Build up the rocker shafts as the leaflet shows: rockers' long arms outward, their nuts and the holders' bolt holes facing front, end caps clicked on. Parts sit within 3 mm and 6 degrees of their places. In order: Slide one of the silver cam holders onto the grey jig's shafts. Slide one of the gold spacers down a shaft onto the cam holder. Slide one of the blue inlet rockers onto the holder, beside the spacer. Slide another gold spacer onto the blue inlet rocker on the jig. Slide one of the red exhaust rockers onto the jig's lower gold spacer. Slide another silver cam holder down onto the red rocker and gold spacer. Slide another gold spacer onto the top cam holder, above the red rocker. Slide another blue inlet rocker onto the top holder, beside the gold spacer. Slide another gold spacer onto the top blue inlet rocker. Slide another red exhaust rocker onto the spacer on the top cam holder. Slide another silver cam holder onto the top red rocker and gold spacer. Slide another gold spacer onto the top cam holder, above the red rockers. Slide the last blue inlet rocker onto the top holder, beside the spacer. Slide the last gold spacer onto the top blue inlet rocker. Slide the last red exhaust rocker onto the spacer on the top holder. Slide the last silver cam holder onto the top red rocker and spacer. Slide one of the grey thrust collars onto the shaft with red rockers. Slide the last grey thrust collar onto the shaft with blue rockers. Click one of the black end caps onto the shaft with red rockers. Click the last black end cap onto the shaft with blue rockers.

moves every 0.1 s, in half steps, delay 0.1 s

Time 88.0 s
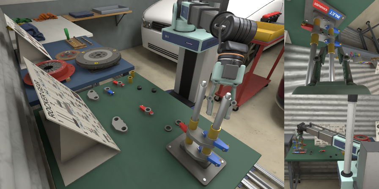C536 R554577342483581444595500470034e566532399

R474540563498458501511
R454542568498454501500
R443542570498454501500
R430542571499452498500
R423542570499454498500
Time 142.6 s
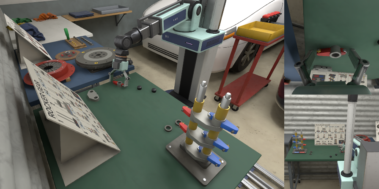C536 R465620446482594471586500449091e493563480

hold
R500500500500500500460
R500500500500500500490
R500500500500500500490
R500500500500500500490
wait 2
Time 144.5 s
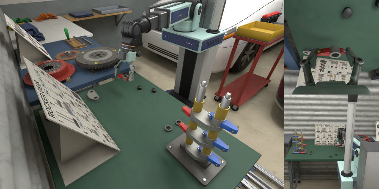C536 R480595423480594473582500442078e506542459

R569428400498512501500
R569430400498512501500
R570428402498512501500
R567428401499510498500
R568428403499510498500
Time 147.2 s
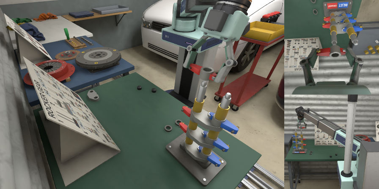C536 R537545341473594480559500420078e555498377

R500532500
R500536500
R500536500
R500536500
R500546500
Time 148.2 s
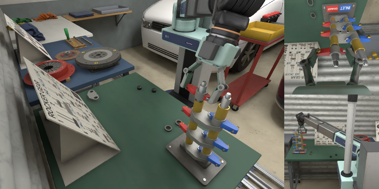C536 R537562341473594480560500420078e555513377

R500504500500500500508
hold
hold
hold
hold
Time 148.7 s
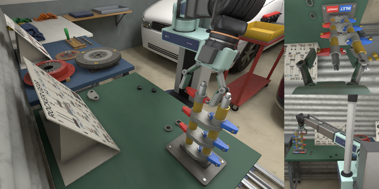C536 R537562341473594480560500420086e555513377

R504488502
R508474507
R514450513
R516432519500502500500
R506424531499508498500
R491428544501516497500
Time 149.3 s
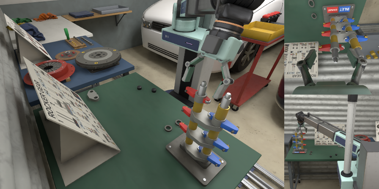C536 R539552344472594480558500419086e557504380

R466446561502526496500
R442464571504536495500
R421490578503542494500
R408512581503546494469
R399532582502548492500
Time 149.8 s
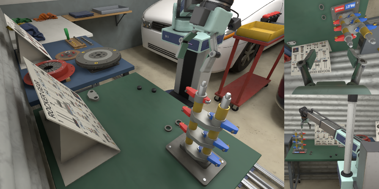C536 R527545359472595489536499407086e547498390

R396546579502548492500
R394556576502546492500
R394562573503544494500
R397568569503544494500
R396570567500544493500
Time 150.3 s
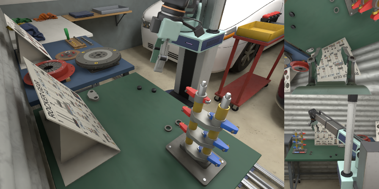C536 R507556374476597498506500400055e526507399

R398572566500542493500
R396572565499542494500
R398574564499540494500
R398574564499542494500
R399576565499542494500
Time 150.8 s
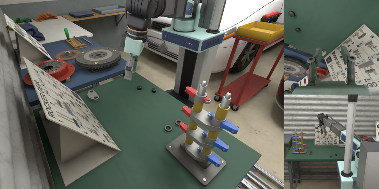C536 R485571388481598505474500403055e503521409

R399574565497542495500
R398576564497540495500
R398574564496540493500
R398574564496542493500
R398572564494542494500
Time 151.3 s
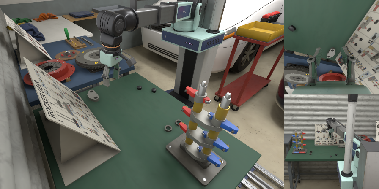C536 R463588402488599507446500416055e481534420

R398574564495544496500
R400572563495542496500
R406572557495540496500
R418564550495534496500
R442554536496524498500
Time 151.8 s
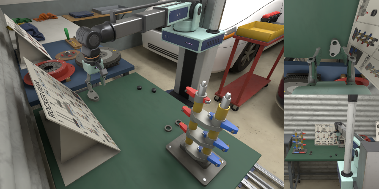C536 R442603415495600506423500436055e460548431

R465540523500516500500
R484524509
hold
R498502501500500500500
hold
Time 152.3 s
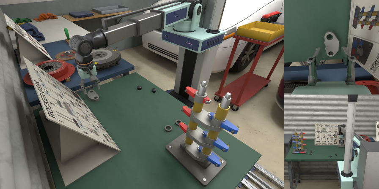C536 R435610419496600506417500444055e455552433

R500498500
hold
hold
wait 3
R500506500
R500516500
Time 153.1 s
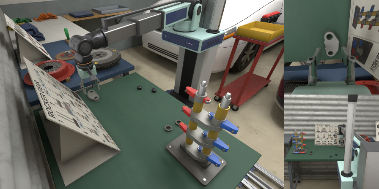C536 R435610419496600506417500444055e455552434

R500532500
R500544500
R500544500
R500534500
R500518500
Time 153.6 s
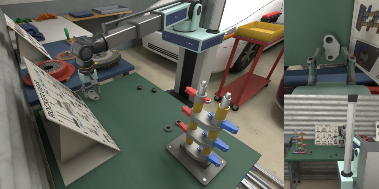C536 R435617419496600506417500444055e455559433

R500508500498500501460
R500502500498500501460
R500500500500500500460
R500500500500500500460
R500500500500500500490
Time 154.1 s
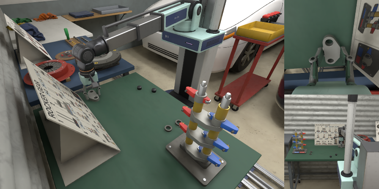C536 R435619419496600506417500444046e455560434

R500500500500500500490
R500500500500500500490
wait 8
R501490502
R502476499
R510460494
R522448482
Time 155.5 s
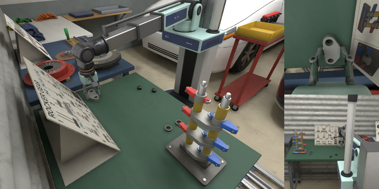C536 R436616419496600506417500444046e455557434

R543438463
R564430447
R579426433
R588426428
R590428424499498498500
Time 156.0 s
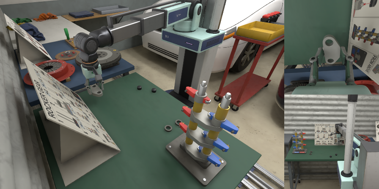C536 R447603410495600506417499444046e467544424

R592428423
R592426423
R592424423
R590424424500498500500
R590424424
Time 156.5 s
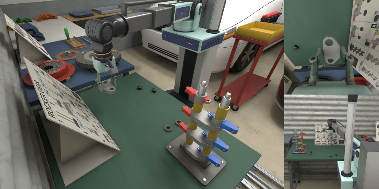C536 R466587393496600505418499443046e484530410

R589424425
R589422425
R589422425
R589422425
R590424424500498500500
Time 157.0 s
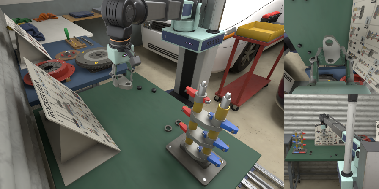C536 R486570377495600505418499443046e500516395

R590424424
R591426426
R591426426
R593430425499498498500
R596432423
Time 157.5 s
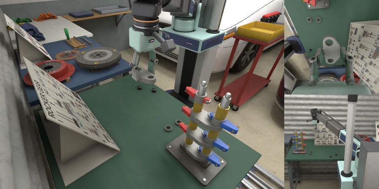C536 R507553359495600505419499442046e517501379

R598440422
R603444422500498500500
R605454423
R607466422500498500500
R601484427
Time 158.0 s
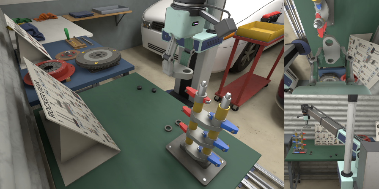C536 R529541343495600505420499441046e536491363

R592500435
R568512454
R543518470
R520514486
hold
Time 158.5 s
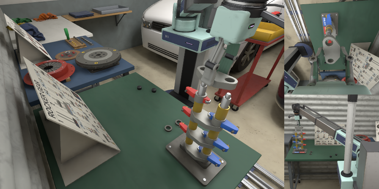C536 R543543333495600505420499440046e549492354

R502502499500498500500
hold
hold
R500510500
R500522500
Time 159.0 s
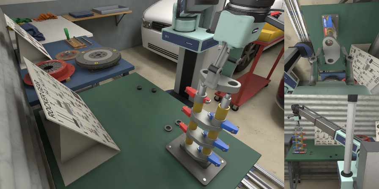C536 R543544333495600505420499440046e549493354

R500534500
R500538500
R500536500
R500536500
R500534500
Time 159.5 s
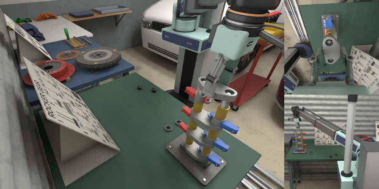C536 R543551333495600505420499440046e549500354

R500530500
R500520500
R500510500501500497510
hold
hold
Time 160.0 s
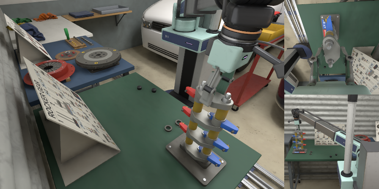C536 R543556333496600505420500440046e548504354

R500500500500500500500
hold
hold
hold
hold
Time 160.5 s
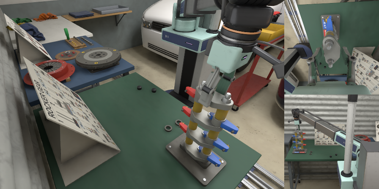C536 R543556333496600506420500440056e548504354

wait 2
R500490500
R500476500
R502458499
R503446501
R500444512501498502500
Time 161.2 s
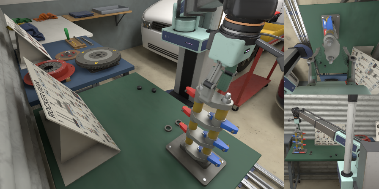C536 R543549333496600505420500440056e549498354

R496452530502496503500
R492464562505490504500
R489476592505486504488
R490498614506480503500
R492520622505476504500
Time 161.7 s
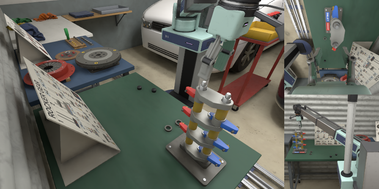C536 R542543346493599508425500434051e549492366

R500550616504474502500
R505576604501474502500
R504600583500472500500
R503614565500472500500
R501622546500474500500
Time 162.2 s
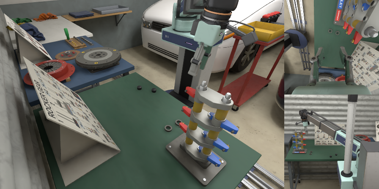C536 R542559367491599507440500420044e551508388

R498628533499476498500
R493632520499478498500
R486632512499478498500
R484632505499480498500
R482630501499482498500
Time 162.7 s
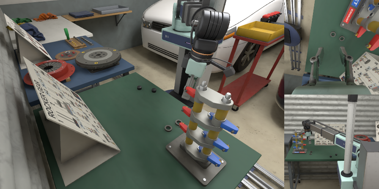C536 R540587372490599505454500411044e550532394

R483622498500486500500
R486606499500490500500
R490580499500494500500
R495552499
R499526498
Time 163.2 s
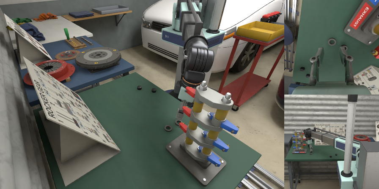C536 R538609372491599504461500408044e547551394

R500512500
hold
hold
hold
R500506500
R500516500
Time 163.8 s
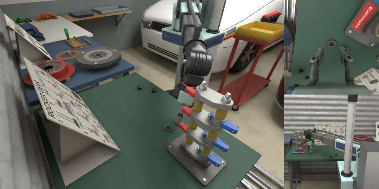C536 R538610372491599504461500408044e547552394

R500532500
R499544498
R500542500
R500534500
R500518500
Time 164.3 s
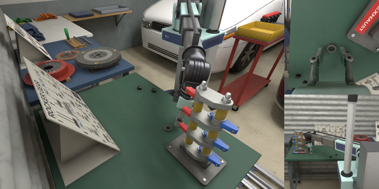C536 R538617372491599504461500408045e547559394

R500510500500500500460
R500502500500500500460
R500500500500500500460
R500498500
hold
hold
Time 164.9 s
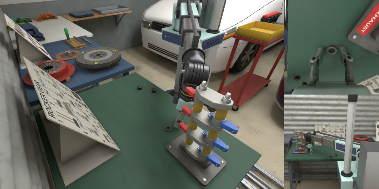C536 R538618372490599504461500408043e547559394

R500500500500500500463
hold
hold
hold
R500488500
R500474500500498500500
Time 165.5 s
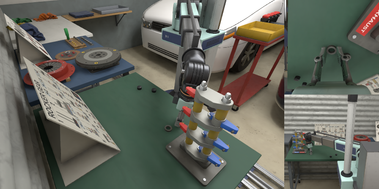C536 R538618372490599504461500408028e547559394

R501444497500494500500
R502420492500490500500
R505392485500482500500
R510378481500474500500
R510368478500466500500
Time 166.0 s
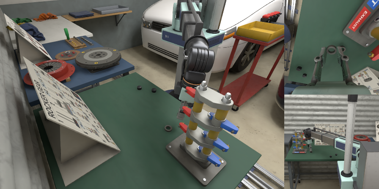C536 R539598369490599503472500404028e548544393

R512366477500464500500
R512366477500462500500
R513366479500462500500
R514368476500464500500
R512368472500464500500
